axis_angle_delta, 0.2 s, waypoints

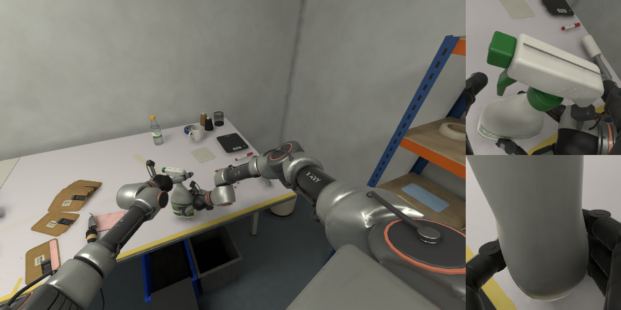R 742 -276 57, 72 45 -53, 53 -85 0, 51, tips 0 -36 144, 23 30 146, 0 32 146, -23 34 146. L 749 -267 214, 49 -75 -45, -67 -65 36, 108, tips 0 64 145, 23 -101 130, 0 -62 147, -23 -101 130. Base. Head -39 36. Camera 120 -56 787, 63 -50 -59, -63 -78 0

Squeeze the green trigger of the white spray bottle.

right position: -0.1 0.0 0.3; rotation: 0.18 -0.98 0.01 0.1; gripper: 3.6; thumb: 0.0 3.2 -1.0; index: 0.0 -1.8 -0.5; middle: 0.0 -2.0 -0.5; ring: 0.0 -1.9 -0.4
left position: -0.2 -0.1 0.1; rotation: -0.68 -0.73 -0.05 0.1; thumb: 0.0 0.0 0.0; index: 0.0 -0.1 -0.2; middle: 0.0 0.0 0.0; ring: 0.0 -0.1 -0.2
base: 0.0 0.0 0.0
